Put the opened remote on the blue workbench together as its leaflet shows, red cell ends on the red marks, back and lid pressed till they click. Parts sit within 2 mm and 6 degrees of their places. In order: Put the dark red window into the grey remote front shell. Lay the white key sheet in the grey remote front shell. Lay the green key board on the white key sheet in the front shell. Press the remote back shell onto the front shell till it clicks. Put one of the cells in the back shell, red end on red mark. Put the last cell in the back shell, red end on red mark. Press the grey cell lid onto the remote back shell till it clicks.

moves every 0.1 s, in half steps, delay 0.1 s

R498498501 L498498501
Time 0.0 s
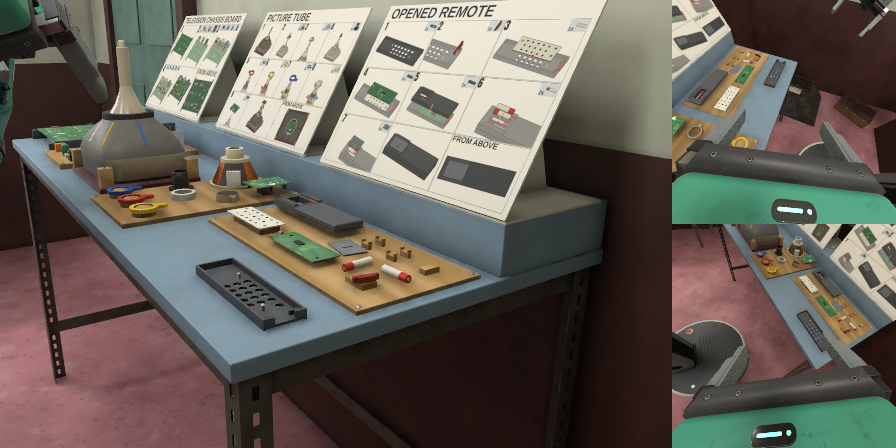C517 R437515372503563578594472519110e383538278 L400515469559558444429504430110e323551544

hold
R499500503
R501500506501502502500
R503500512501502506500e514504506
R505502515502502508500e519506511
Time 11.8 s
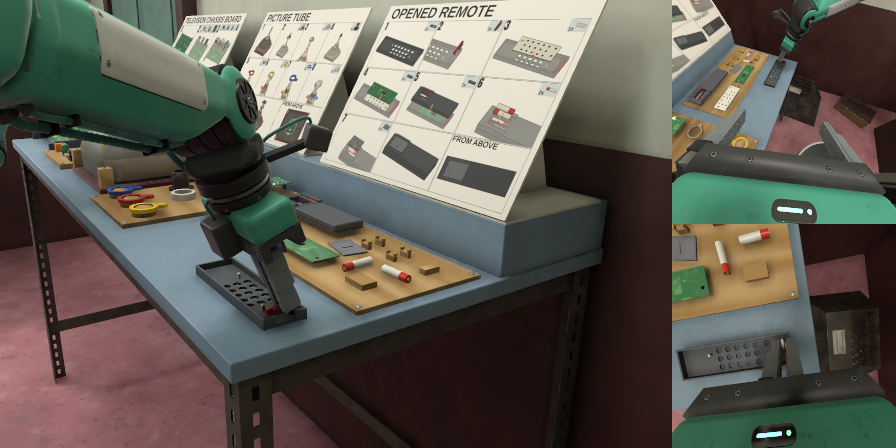C517 R485568400529593520557500418007e440490304 L400515469559558444429504430110e324552544

hold
R499498503500492500500
R499496503500482500500
R501494502500476500500
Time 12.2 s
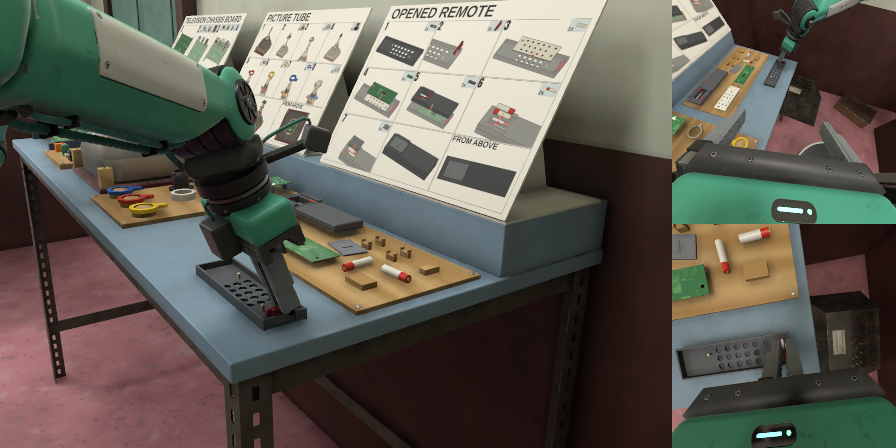C517 R485568400528594521560500420007e440490304 L400515469559558444429504430110e324552544

R500494500500476500500
R499496498
R498498496500496500500
R496498495
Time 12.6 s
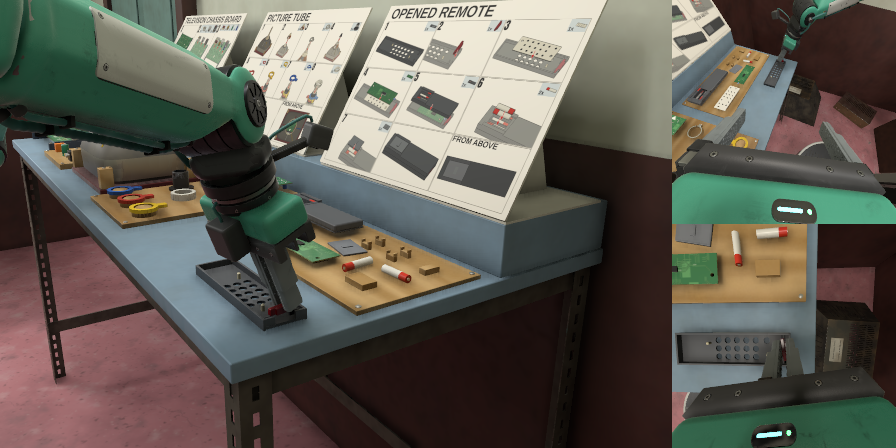C517 R485568400525594525570500428007e439490302 L400515469559558444429504430110e324552544

hold
R496498497e501496502
R496498497500504500500e502496504
R498498496500514500500e503496505 Le497500499
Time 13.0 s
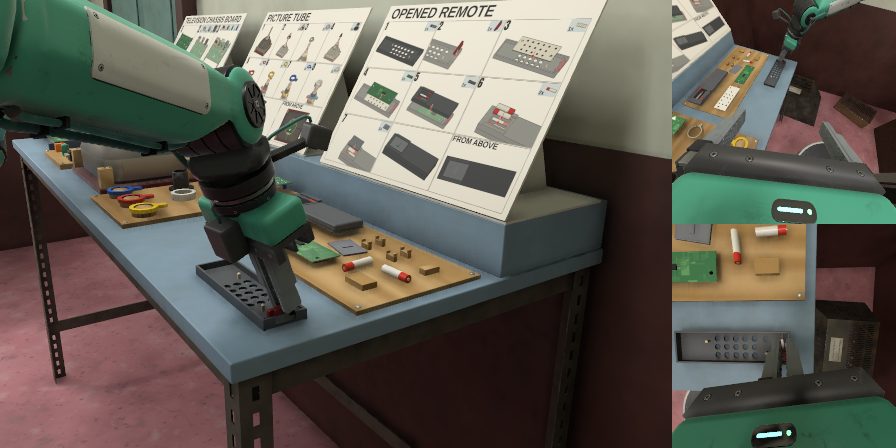C517 R485568399525594525570500428007e439489302 L400515469559558444429504430110e323551544

R500498496499522498500
R501498497499522498500
R501498497500520500500
R498500496500512500500
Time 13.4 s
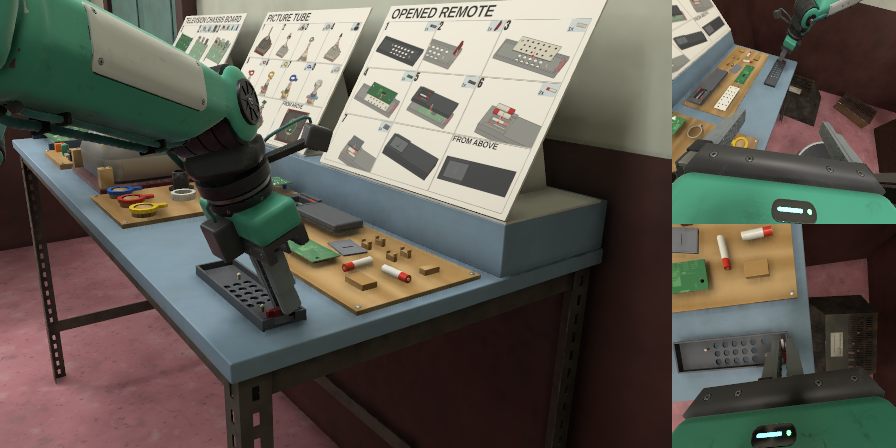C517 R485568398529594521559500419007e439489303 L400515469559558444429504430110e323551544

R499502498
hold
R498502501
R498502501
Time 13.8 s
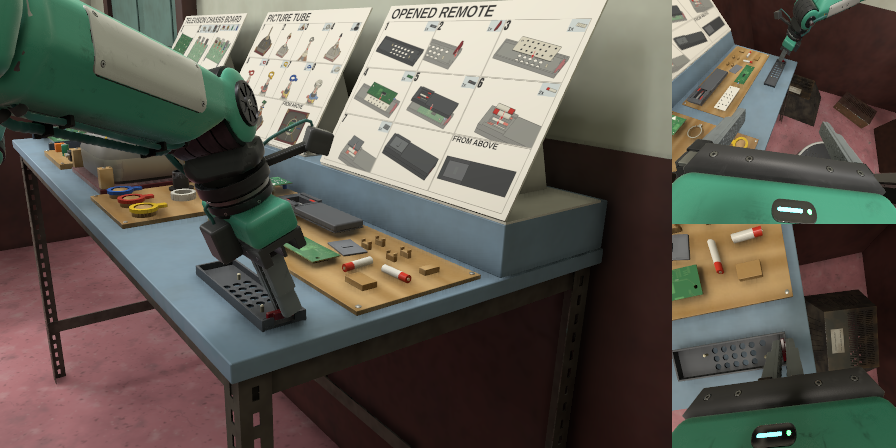C517 R485568398529594520556500417007e439490303 L400515469559558444429504430110e323551544

R497502499
hold
hold
hold
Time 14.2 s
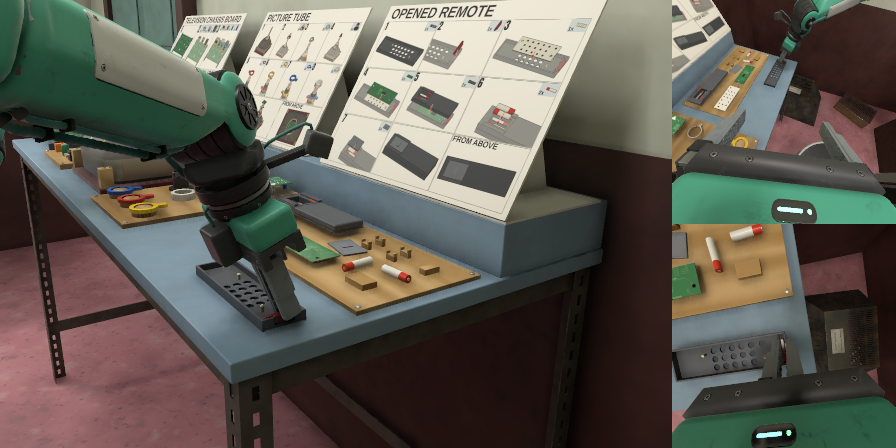C517 R485569398529594520556500417007e439490303 L400515469559558444429504430110e323551544

R498498501500500500510
hold
hold
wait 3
R498490501
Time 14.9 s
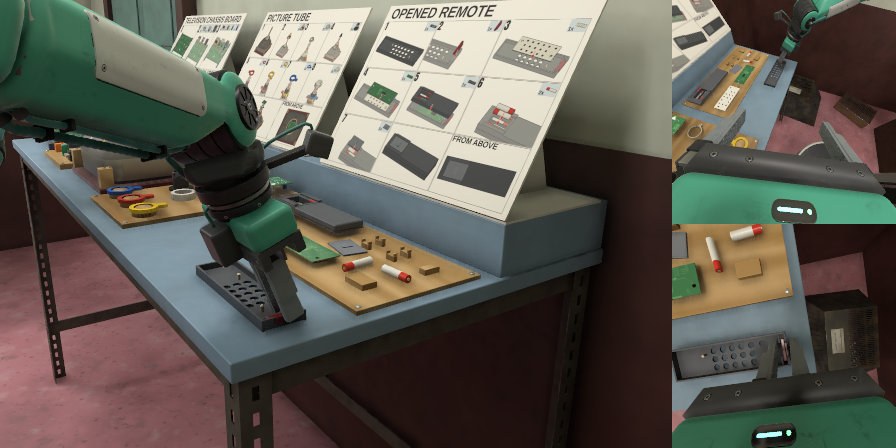C517 R485569398529594520556500417017e440490303 L400515469559558444429504430110e323551544

R498482501
R498466505500504500500
R496456515500510500539
R492452538500520500500
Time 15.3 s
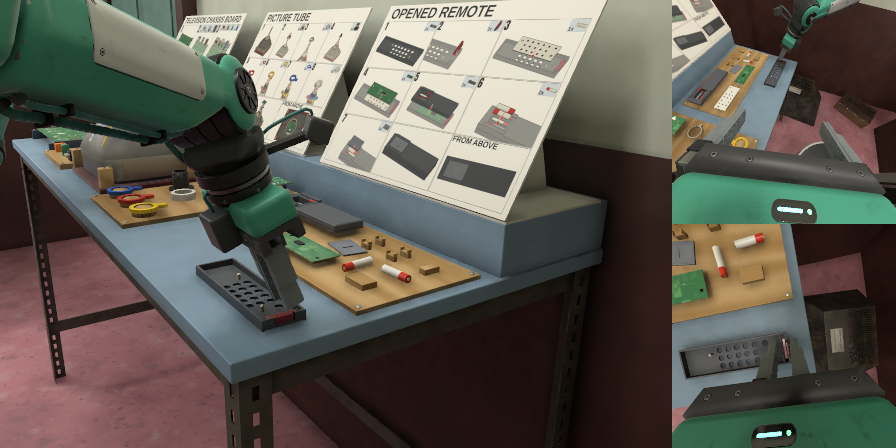C517 R485563399530594519553500415030e440488303 L400515469559558444429504430110e323551544

R488458557500530500500e535484554
R482472578499542498500 Le500502500
R479486593499552498500
R477492603500558500500
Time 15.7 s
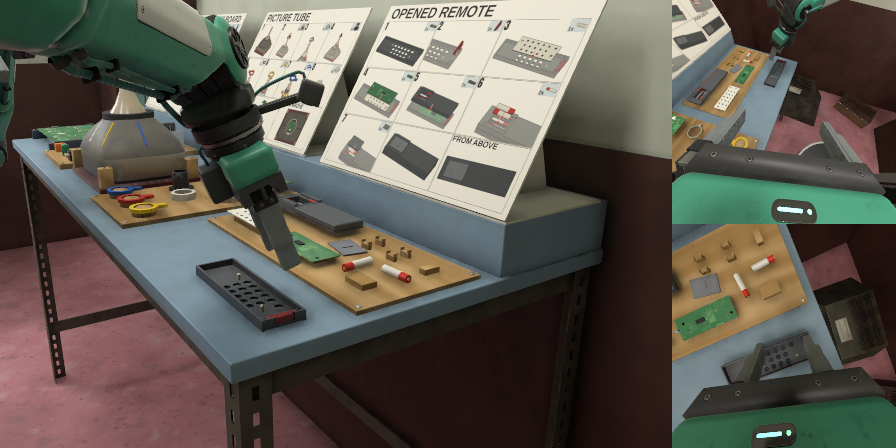C517 R482557414534594509527500404056e449486319 L400515469559558444429504430110e323551544

R475498604500560500500
R475498604501560497500
R475496604501560497500
R472498603502558499500
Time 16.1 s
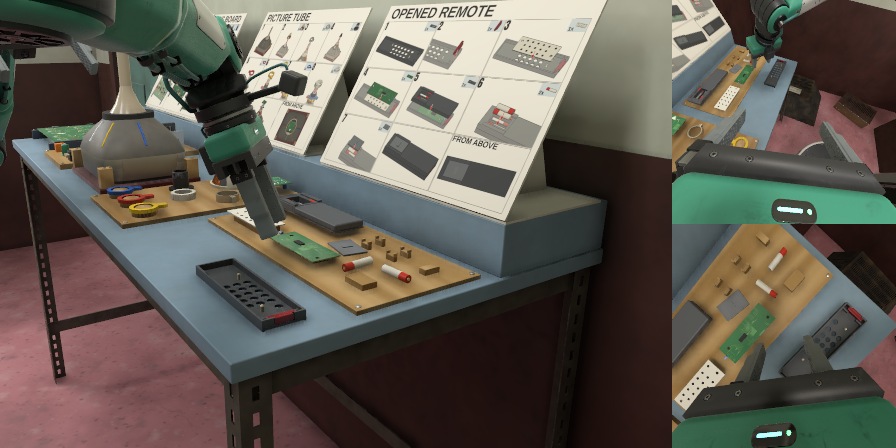C517 R477557436535594494483500401056e456489348 L400515469559558444429504430110e323551544

R472498603502558499500
R472498603500560500500e493514639
R474498602500558500500e483514638
R473500598501556497500e475514630
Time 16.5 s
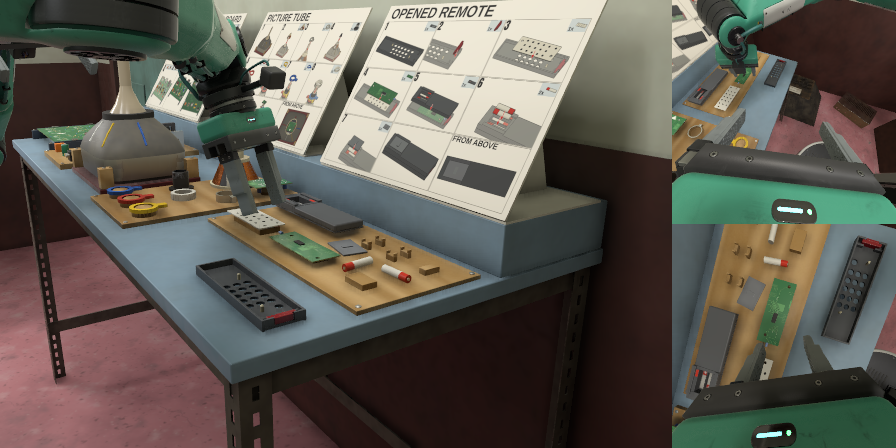C517 R472557458528594480443499418056e455492377 L400515470559558444429504430110e323551544

R473504591501552497500
R479510575502544499500
R484518554502532499500
R490520529502518499500
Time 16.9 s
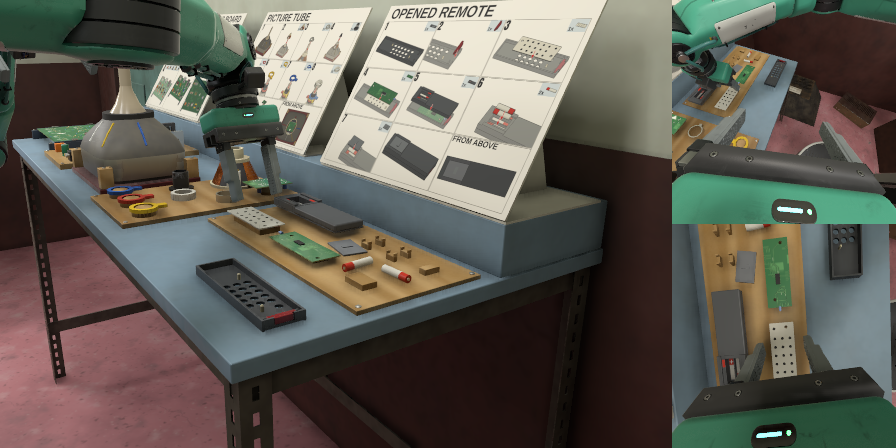C517 R467560475521594472420500440056e449496398 L400515470559558444429504430110e324551544

R495516512502508499500
hold
R501502497500500500500
hold
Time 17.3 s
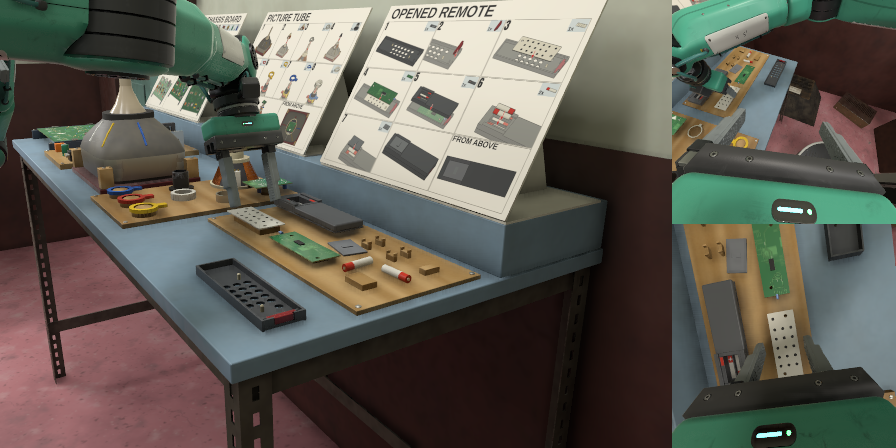C517 R467562477520594471418500443056e447497400 L400515470559558444429504430110e324552544

hold
hold
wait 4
R500498496
hold
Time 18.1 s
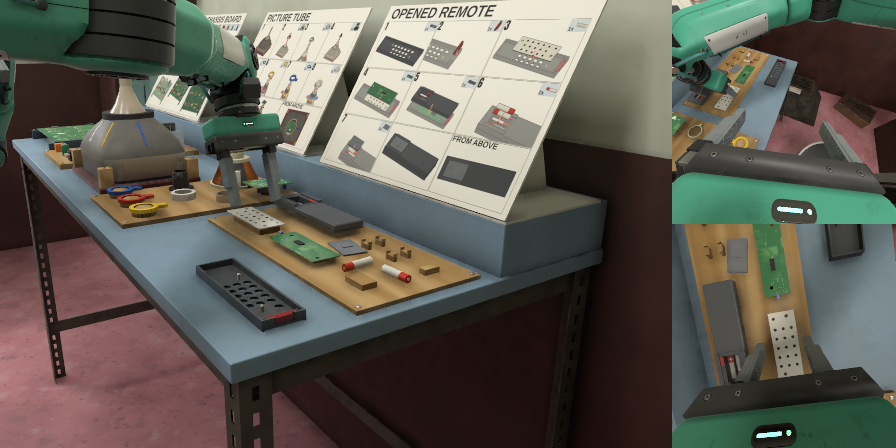C517 R467562477520594471418500443056e447497400 L400515470559558444429504430110e324552544

hold
hold
R498502496
R498506496
R500512496
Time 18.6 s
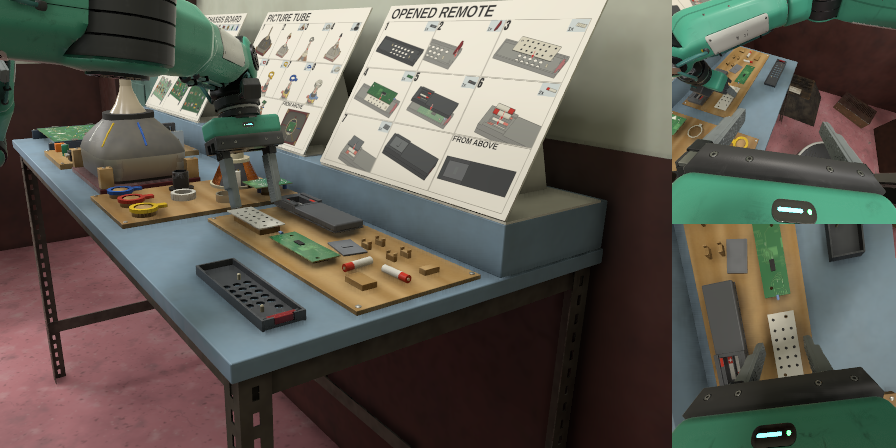C517 R467563476520594471418500443056e447498400 L400515470559558444429504430110e324552544

R499518494
R497518495
R498514496
R499508498
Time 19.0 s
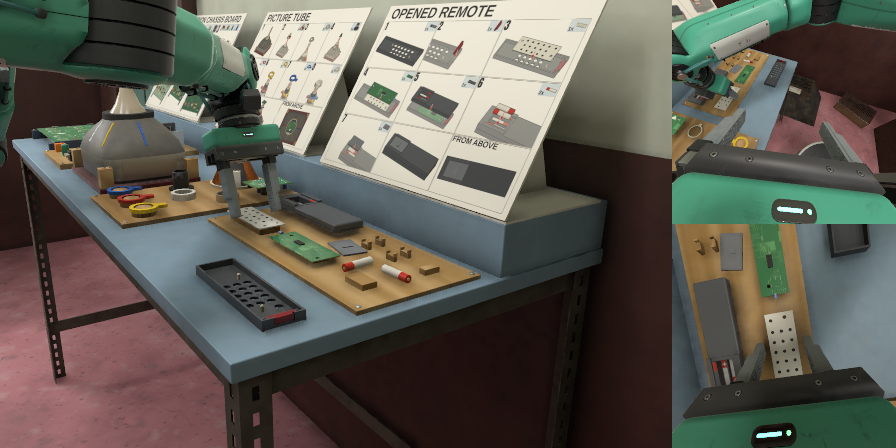C517 R467567476520594471418500443056e447500400 L400515470559558444429504430110e324552544

R499504498
hold
hold
R499498498500500500483
hold
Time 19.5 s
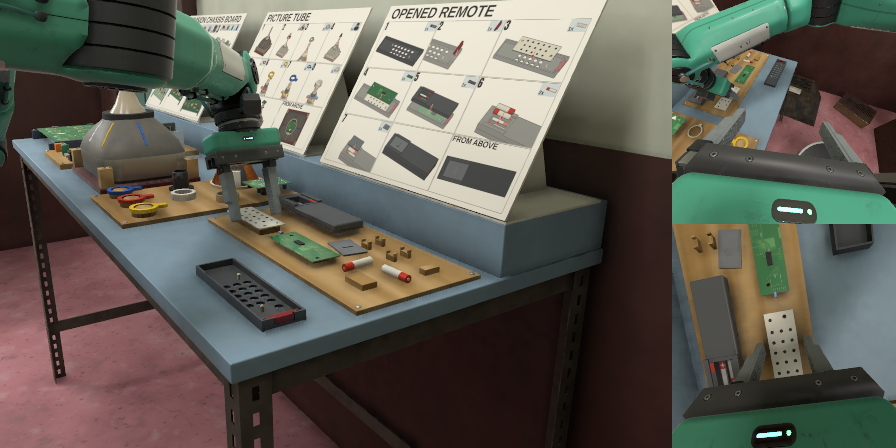C517 R467568476520594471418500443056e447500400 L400515470559558444429504430110e324552544

hold
hold
R498496496
R498492496500500500497
R499482498
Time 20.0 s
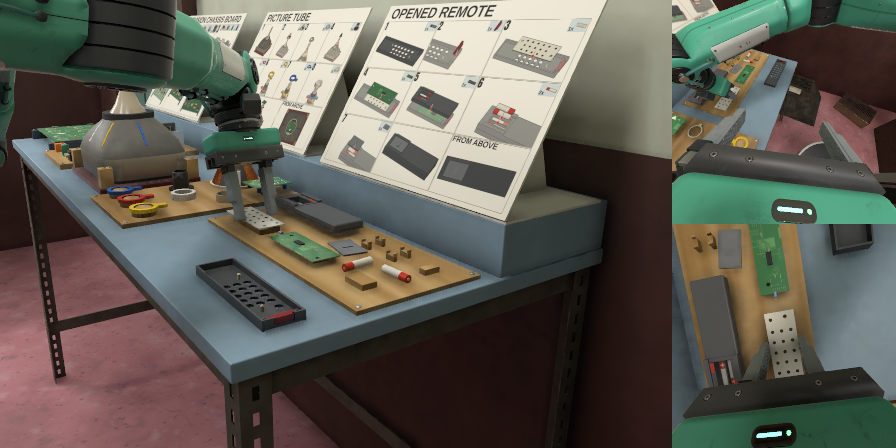C517 R467567476520594471418500443042e447500400 L400515470559558444429504430110e324552544

R499472498
R499470498
R499474498
R501484497
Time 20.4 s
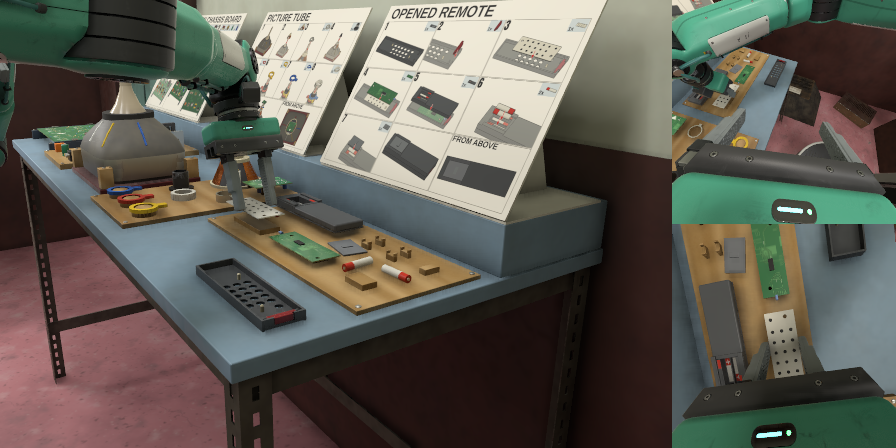C517 R467562476520594471418500443042e448497399 L400515470559558444429504430110e324552544

R501492497
hold
hold
R499492489
R500484478
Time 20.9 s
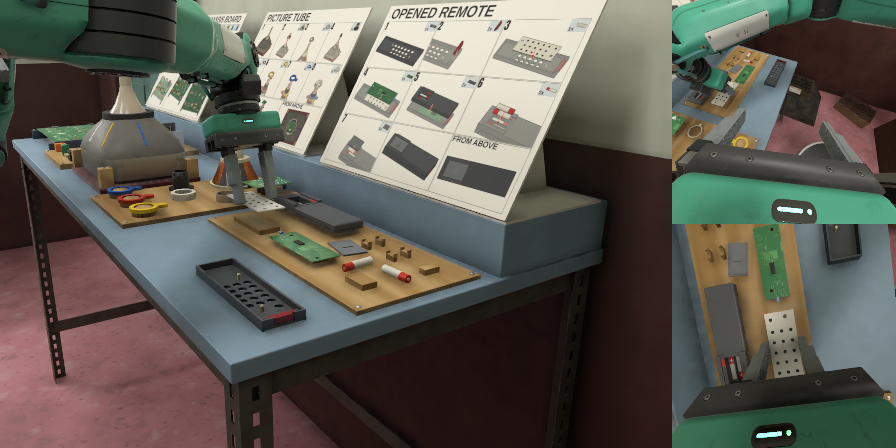C517 R467561476520594471418500443042e448497399 L400515470559558444429504430110e324552544

R502480459
R503480438
R508486416500502500500
R510492403
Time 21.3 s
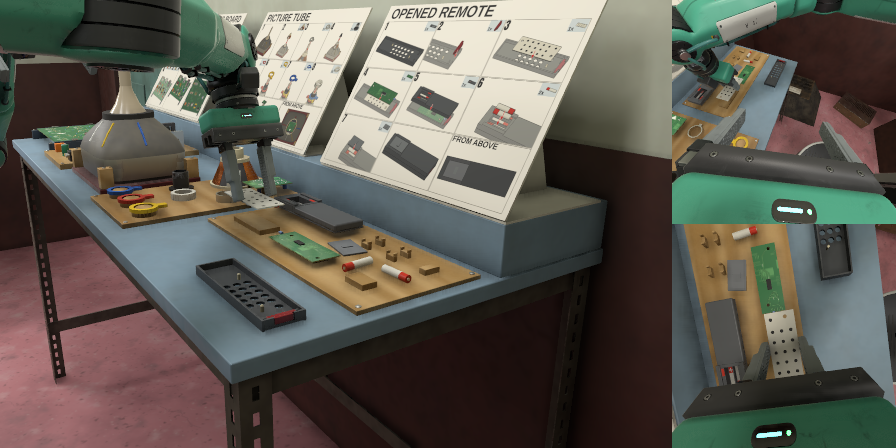C517 R468558466520594471418500443042e453495386 L400515470559558444429504430110e324552544

R510496397
R509498395
R509498395
R509500395
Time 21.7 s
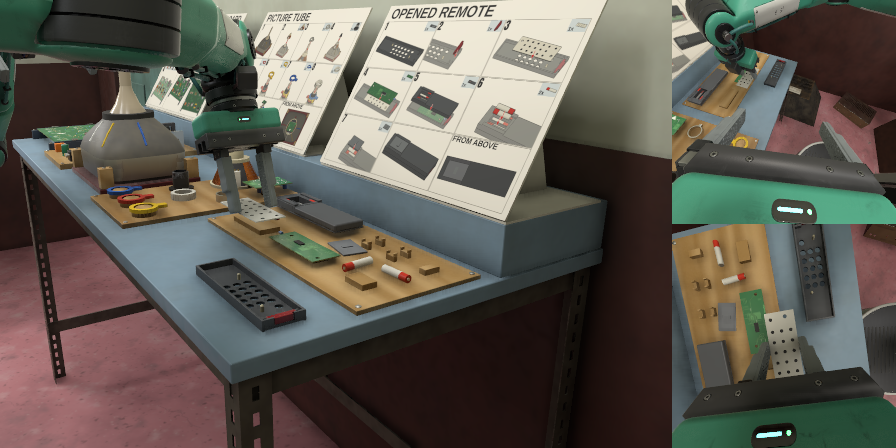C517 R470557445520594471417500444042e456494365 L400515470559558444429504430110e323552544

R509500395
R509500395
R508506407500502500500
R506514421
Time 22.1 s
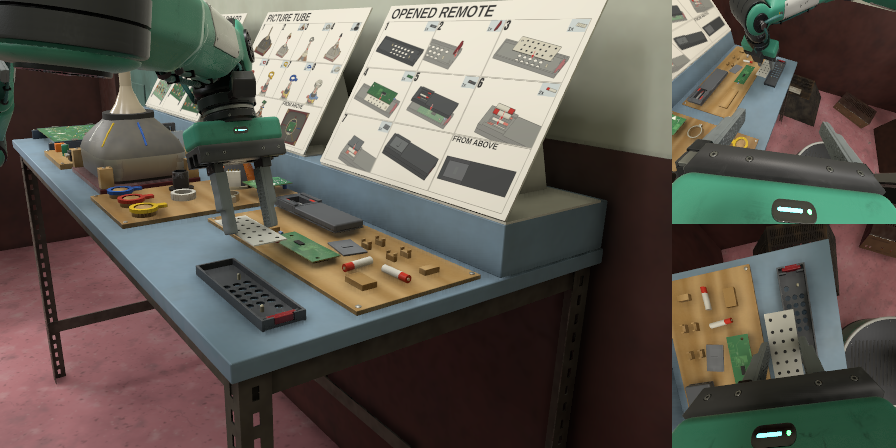C517 R473557423520594471417500444042e455493344 L400515470559558444429504430110e323552544

R504526445e491502455
R503530465
R501526484
R498518492
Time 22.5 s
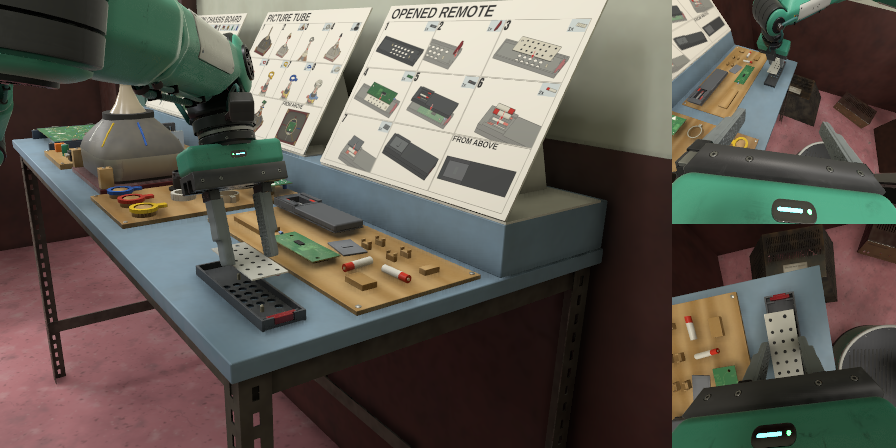C517 R474563413520594471417500444042e454495337 L400515469559558444429504430110e323551544

R498508496
hold
hold
hold
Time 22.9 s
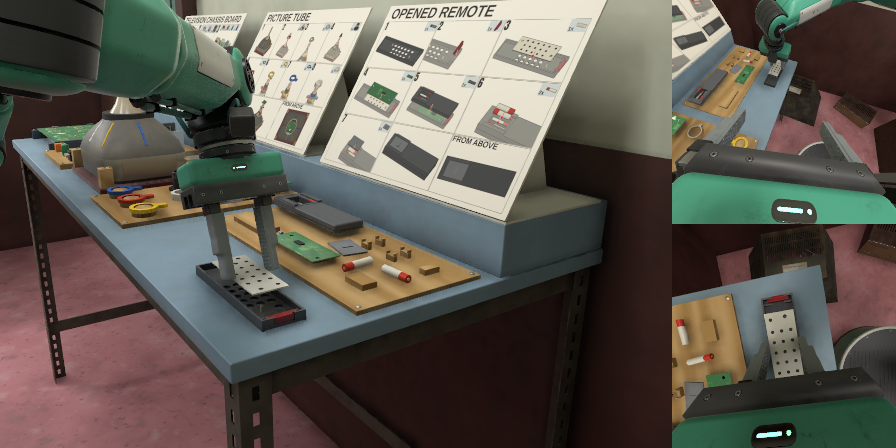C517 R474565412520594471417500445042e454495337 L400515469559558444429504430110e323551544

hold
R498498501
R497498504
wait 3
R499502498
